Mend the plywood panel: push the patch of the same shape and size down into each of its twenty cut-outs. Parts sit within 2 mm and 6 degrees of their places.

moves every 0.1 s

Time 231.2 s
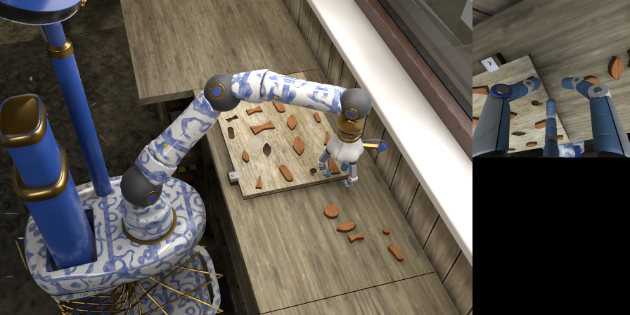C549 R568772472500600501446501416040t500472647i525514646m476514647e492722498

R504499466500473500500m499501500
R503500467500473500500
R503501467500473499500
R503502467500473499500
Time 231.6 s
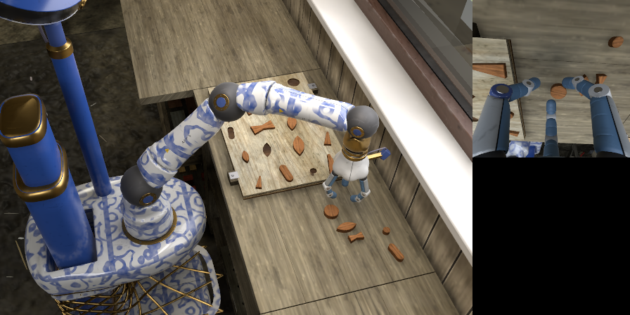C549 R570772460500600501479501402042t500471647i525514646m475514647e496722488

R503504467500473500500
R503506468499475500500
R503509473499480500500
R502511479500485500500
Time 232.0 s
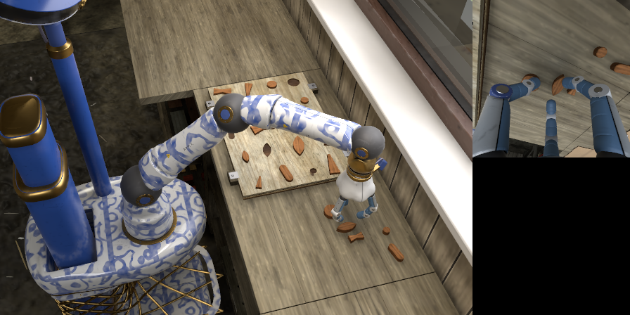C549 R571774446500600500517500401042t500471647i525514646m475515647e499723480

R502511487500490500500
R501508495500494499500
R500504499
R499501499500499500500
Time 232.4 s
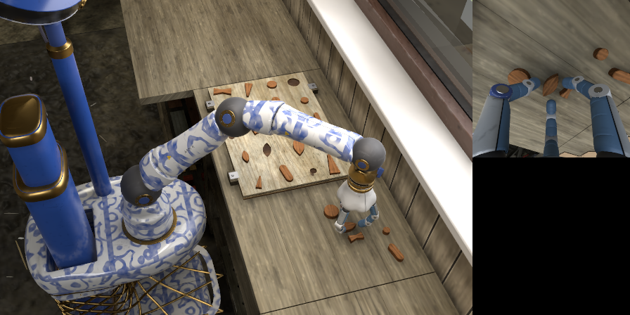C549 R571778441500600500530500405042t500471647i525514646m475515647e500724478

hold
R500500500
hold
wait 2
R500498500500501500500
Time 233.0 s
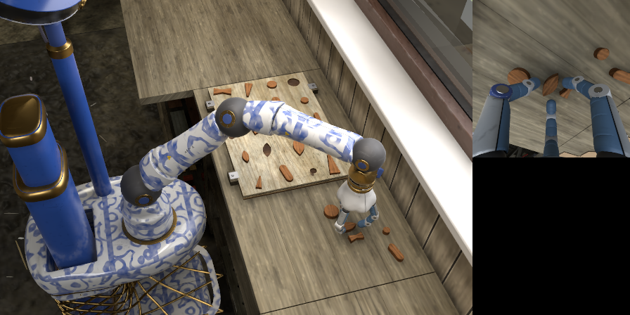C549 R571778441500600500531500405042t500471647i525514646m475515647e500724478

R500497499500502500500
R500499499500502500500
R500502499500502500500
R500502500
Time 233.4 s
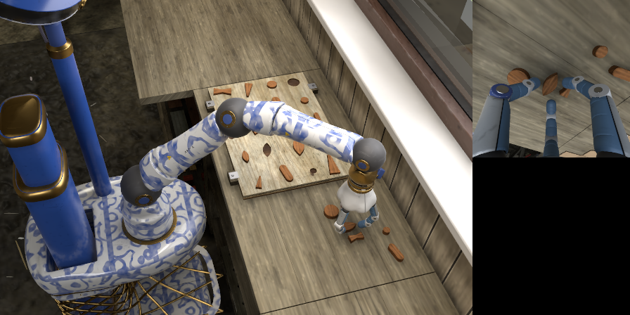C549 R571778441500600500528500404042t500471647i525514646m475515647e500724478

hold
hold
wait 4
R499505500e501502505
R499510500
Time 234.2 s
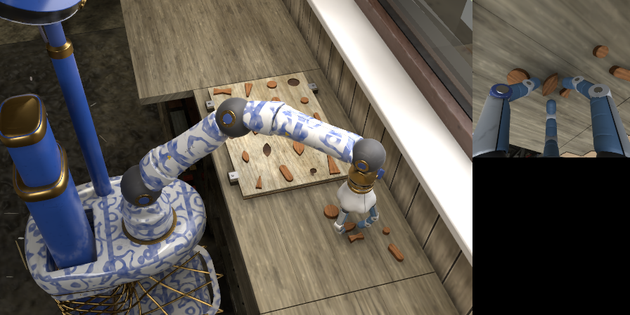C549 R571779441500600500528500404042t500471647i525514646m475515647e500724479

R500508500
R500504500
R500503501
R500504502
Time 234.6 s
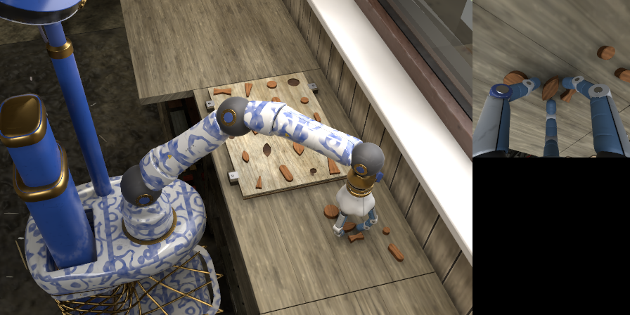C549 R571782441500600500528500404042t500471647i525514646m475515647e500725480

hold
R500501501
hold
hold
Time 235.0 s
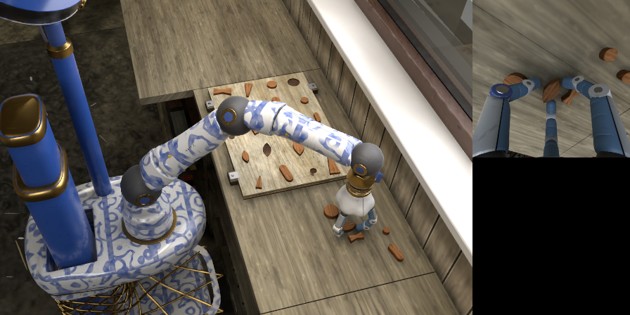C549 R571783441500600500528500404042t500471647i525514646m475515647e500725480

Rt500510500i493496500m507496500
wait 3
Rt500502499i497499499m503498499
Rt500503499i496498500m504497499
Rt500504498i495498499m506496498
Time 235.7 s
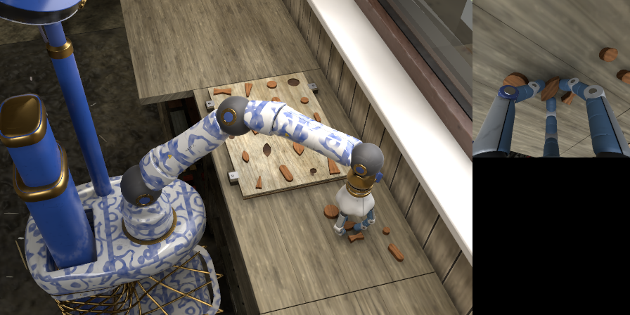C549 R571783441500600500528500404027t500480647i519511647m481511647e500725480

Rt500505498i494497499m507495498
Rt500506498i494496498m507495497
hold
hold
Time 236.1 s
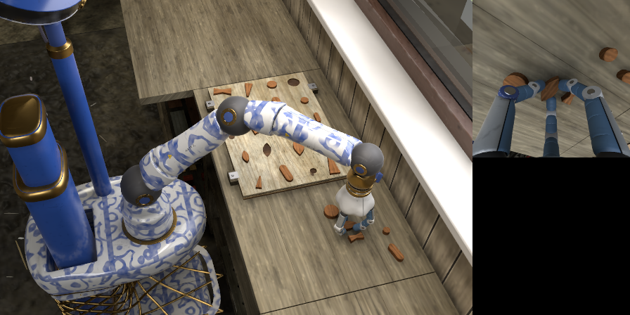C549 R571783441500600500528500404025t500480647i517511647m482511647e500725480

R500491500
R499481502500499500500
R492478511500495500500
R483480522500490500500
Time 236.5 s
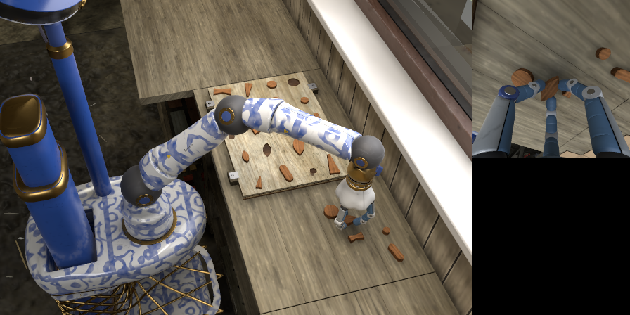C549 R570777443500600500531500405025t500480647i517511647m482511647e498723480

R475485532500484500500
R470491539500479500500
R468495542500477500500
R467498543500476500500
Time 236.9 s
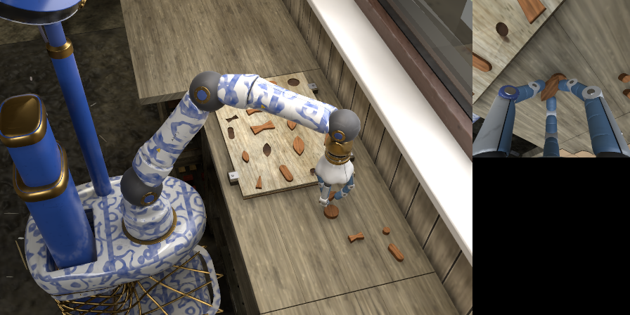C549 R558772459501600500557500418025t500480647i517511647m482511647e482711488

R467499543500475501500e458479509
R467499543500475501500
R468499543500475501500
R467499542500475501500
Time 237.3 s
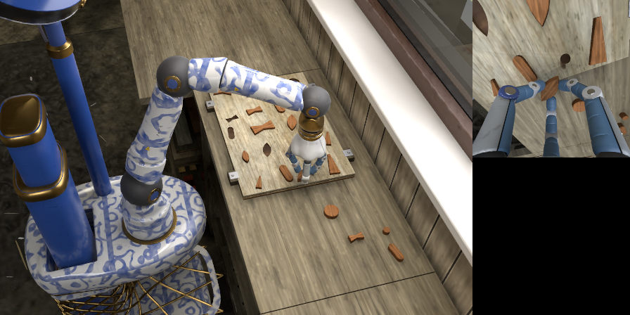C549 R544772478501600500583499445025t500480647i517511647m482511647e464702489

R467499542500476501500
R468500541500476501500
R470501540500475501500
R472503536501476501500
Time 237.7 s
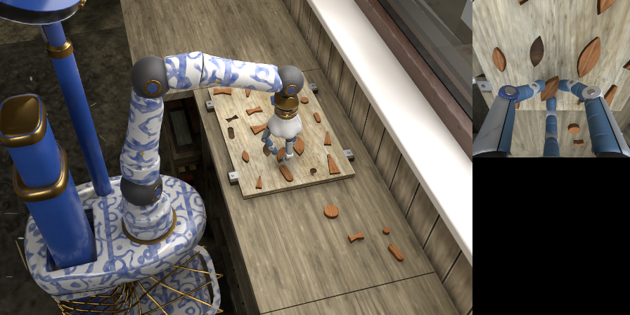C549 R530773496500600499598499480025t500480647i517511647m482511647e451697482

R478506528501480501500
R484508520500485500500
R491508512500490500500
R496507505501494501500
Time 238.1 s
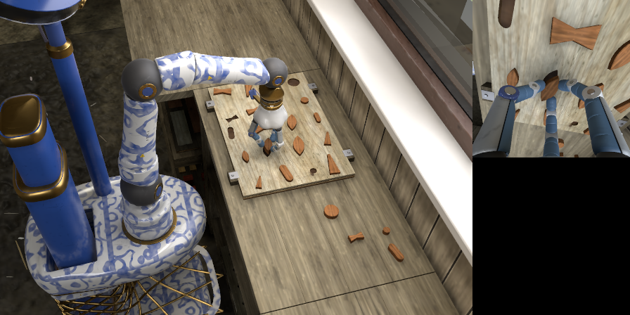C549 R523776505501600499600499504025t500480647i517511647m482511647e448696479

R499504502
hold
hold
hold
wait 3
